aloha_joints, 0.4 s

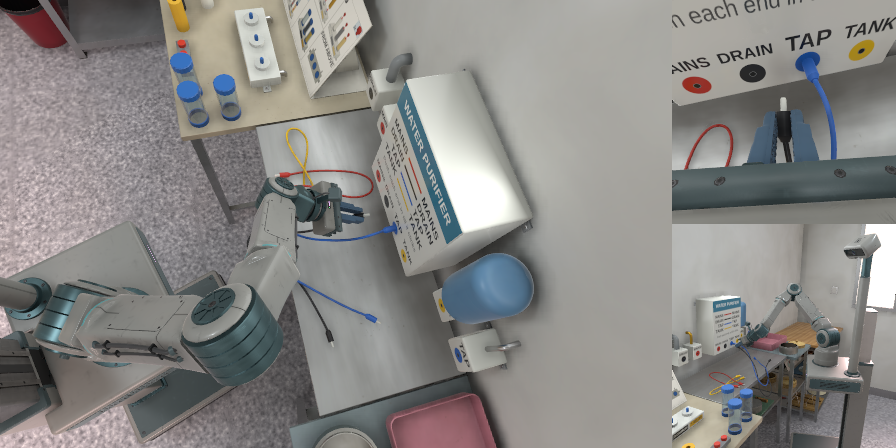R joints 46 49 62 126 51 -64 125, 624 -53 173, 74 -35 -58, -44 -90 -1, 13. Torso joints 536. Base. Camera 336 -258 1033, 26 23 -94, 84 -53 10
[0.801, 0.852, 1.090, 2.195, 0.898, -1.114, 2.182, 0.12, 0.536, 0.000, 0.000, 0.000]

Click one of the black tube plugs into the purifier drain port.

[0.798, 0.890, 1.071, 2.114, 0.810, -0.970, 2.083, 0.00, 0.536, 0.000, 0.000, -0.001]
